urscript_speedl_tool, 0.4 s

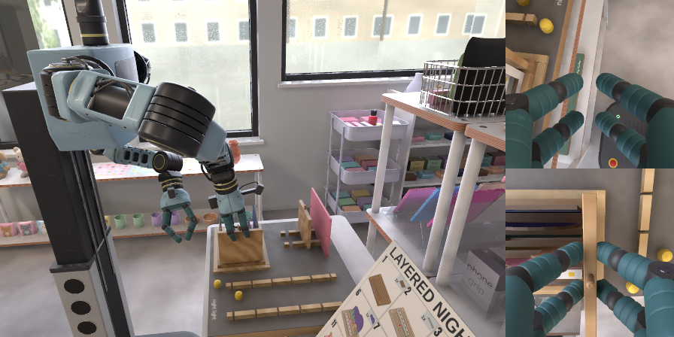R -46 499 730, 20 98 0, 11 -2 -99, 4, tips 19 -10 130, 19 10 131, -19 10 131, -19 -10 131. L -209 529 758, 23 78 -58, -97 11 -24, 9, tips 19 13 131, 19 -13 131, -19 -13 131, -19 13 131. Base. Camera 637, -1 39 92, 100 2 0

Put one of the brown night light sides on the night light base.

speedl(in_tool([0.000, 0.000, 0.000, 0.00, 0.00, 0.00]), a=5) # right
rq_move(227) # right
set_thumb([0.000, -0.027, 0.007]) # right
set_index([0.000, 0.038, 0.016]) # right
set_middle([0.000, 0.040, 0.017]) # right
set_ring([0.000, -0.040, 0.015]) # right
speedl(in_tool([0.000, 0.000, 0.000, 0.00, 0.00, 0.00]), a=5) # left
rq_move(234) # left
set_thumb([0.000, 0.000, 0.000]) # left
set_index([0.000, 0.000, 0.000]) # left
set_middle([0.000, 0.000, 0.000]) # left
set_ring([0.000, 0.000, 0.000]) # left
set_base([0.000, 0.000, 0.000])
